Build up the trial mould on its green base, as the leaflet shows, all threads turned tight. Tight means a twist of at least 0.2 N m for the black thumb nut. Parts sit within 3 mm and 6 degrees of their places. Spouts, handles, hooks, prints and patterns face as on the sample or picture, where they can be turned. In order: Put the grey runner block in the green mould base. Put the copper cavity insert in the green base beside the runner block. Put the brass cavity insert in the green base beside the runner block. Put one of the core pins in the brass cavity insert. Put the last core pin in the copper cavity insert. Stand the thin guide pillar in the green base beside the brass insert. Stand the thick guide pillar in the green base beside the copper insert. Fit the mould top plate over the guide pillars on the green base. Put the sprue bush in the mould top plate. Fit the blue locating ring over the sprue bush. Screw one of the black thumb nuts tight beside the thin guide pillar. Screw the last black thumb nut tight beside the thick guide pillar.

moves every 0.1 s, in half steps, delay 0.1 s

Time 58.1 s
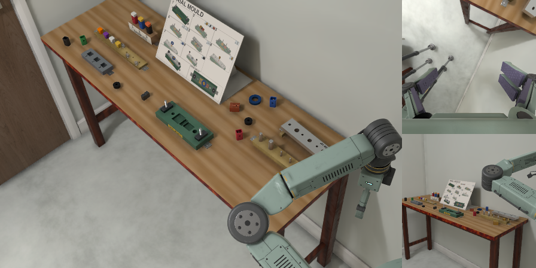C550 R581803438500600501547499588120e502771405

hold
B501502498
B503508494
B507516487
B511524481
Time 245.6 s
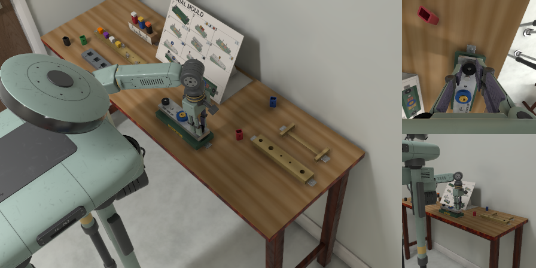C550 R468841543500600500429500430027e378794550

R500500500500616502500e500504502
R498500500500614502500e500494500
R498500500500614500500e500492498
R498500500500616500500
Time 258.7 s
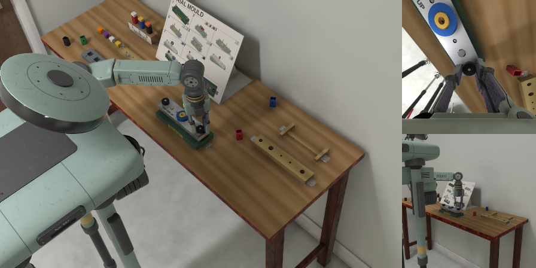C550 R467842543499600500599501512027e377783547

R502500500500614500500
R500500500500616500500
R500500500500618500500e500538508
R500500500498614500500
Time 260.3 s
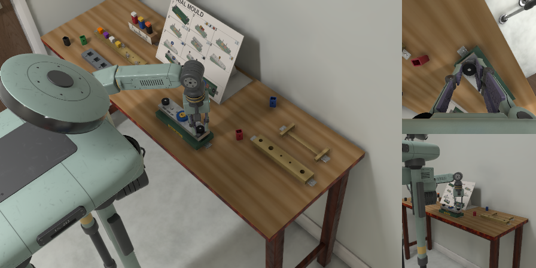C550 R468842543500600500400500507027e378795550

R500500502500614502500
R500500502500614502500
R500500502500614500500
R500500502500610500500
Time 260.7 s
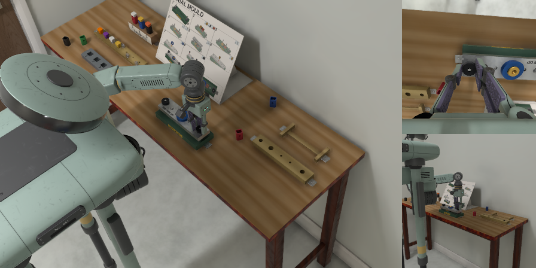C550 R468842543500600499438500578027e379796550

R500500502500598500500
R500500502500562500500
R500500502500524500500
hold
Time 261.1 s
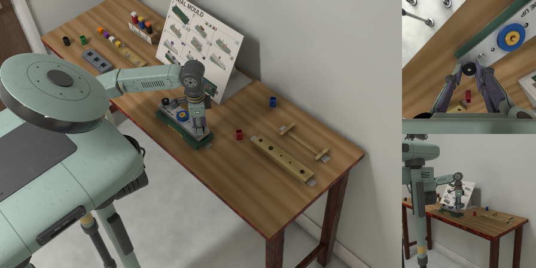C550 R467842543500600500499500600027e380801551

hold
R500500502500498500510
R500500502500492500500
R500500502500472500500
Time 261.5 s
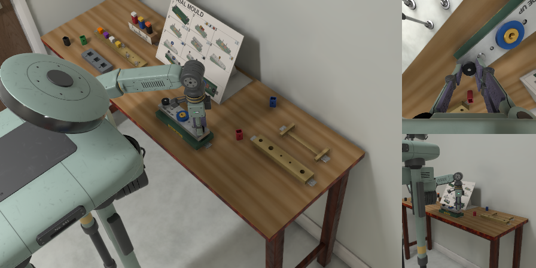C550 R467842543500600500501500600028e380801551

R500500500500450500500
R502500498500422500500e489444491
R502500498500398500500e487428487
R500498500502386500500
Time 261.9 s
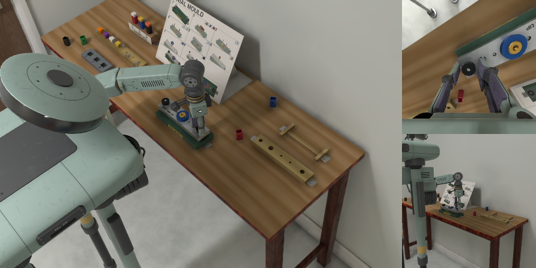C550 R468842543500600500468500595037e379796550

R500500500500384500500
R500500500500384500500
R500500500500384500500
R500500500500386500500e496476492
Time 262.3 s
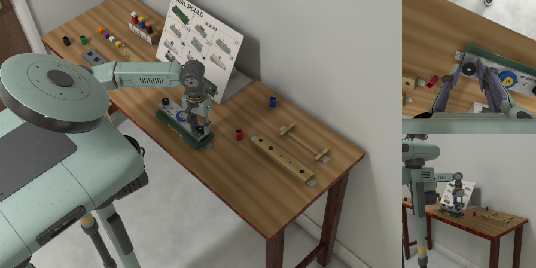C550 R468842543499600500408500539037e378786548

R500500500500384500500
R500500500500386500500
R500498500500386500500
R498500500502384500500
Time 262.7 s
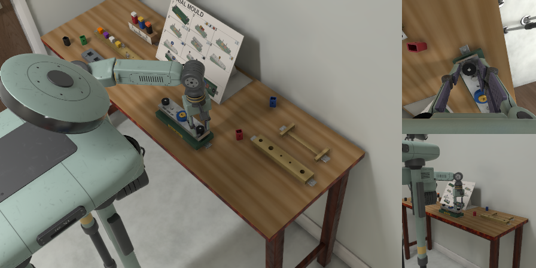C550 R468842543499600500405499469037e377780546

R500500500502384500500e498478492
R500500500500384500500e498494498
R500500500500384498500e498510502
R500500500500384500500
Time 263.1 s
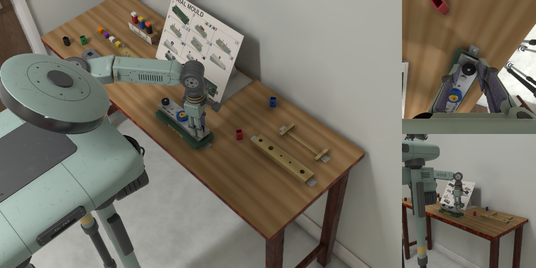C550 R468842543500600500459500409037e377775545

R500500500500386500500e500506502
R500498502500382500500e500502500
R500500500500390500500e500504502
R500500500500406500500e502510504
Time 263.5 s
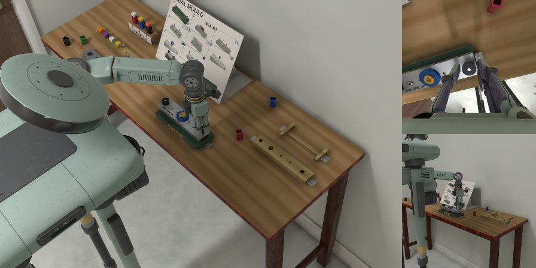C550 R467842543500600500540500408037e377775545

R500500500500434500500
R500502500500462500500
hold
hold
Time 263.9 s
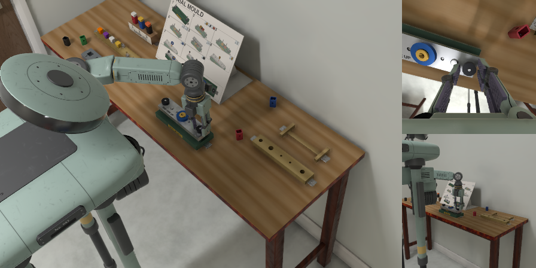C550 R467842543500600500586500449037e377775545

hold
R500498500500502500462
hold
R500500500500504500500
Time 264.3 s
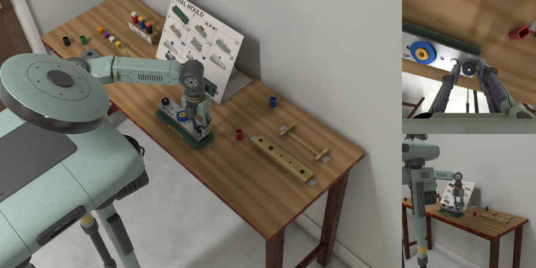C550 R467842543500600500586500449034e377775545

R500502500500512500500
R500500500500542500500
R500500500500572500500
R500500500500598500500
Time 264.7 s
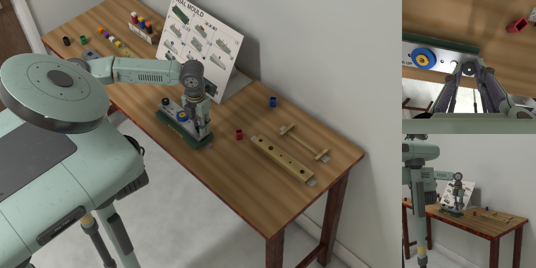C550 R467842543500600500579500439028e377776545

R500500500500610500500
R500500500500614500500
R500500500500614500500
R500500500500616500500
